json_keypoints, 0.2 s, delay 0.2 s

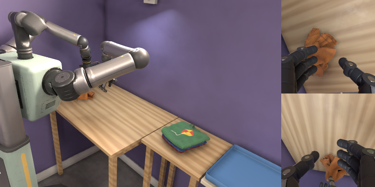R 511 -123 201, 26 23 -94, -95 23 -20, 35, tips 0 -27 145, 23 26 147, 0 25 147, -23 26 147. L 592 104 170, 20 11 -97, -60 -77 -21, 42, tips 0 31 145, 23 -29 147, 0 -29 147, -23 -29 147. Base. Camera -549 -923 788, 80 41 -43, 48 -87 6
{"right": {"points": [479.7, -150.5, 313.1, 536.6, -129.2, 206.1, 484.5, -116.3, 195.0], "thumb": [0.0, -27.1, 145.3], "index": [23.0, 26.1, 147.0], "middle": [0.0, 25.4, 147.0], "ring": [-23.0, 25.6, 146.7]}, "left": {"points": [567.5, 91.1, 286.4, 573.0, 80.0, 163.1, 610.0, 127.8, 176.0], "thumb": [0.0, 30.5, 145.5], "index": [23.0, -29.2, 146.9], "middle": [0.0, -28.9, 146.7], "ring": [-23.0, -29.2, 146.8]}, "base": [0.0, 0.0, 0.000]}

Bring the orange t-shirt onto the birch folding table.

{"right": {"points": [479.6, -150.0, 313.2, 536.5, -128.7, 206.2, 484.6, -115.9, 195.1], "thumb": [0.0, -27.2, 145.3], "index": [23.0, 26.3, 146.9], "middle": [0.0, 25.5, 147.0], "ring": [-23.0, 25.1, 146.6]}, "left": {"points": [608.8, 112.2, 270.3, 612.7, 93.2, 147.0, 648.8, 150.7, 158.5], "thumb": [0.0, 33.5, 145.5], "index": [23.0, -32.1, 146.9], "middle": [0.0, -31.9, 146.7], "ring": [-23.0, -32.1, 146.8]}, "base": [0.0, 0.1, 0.000]}
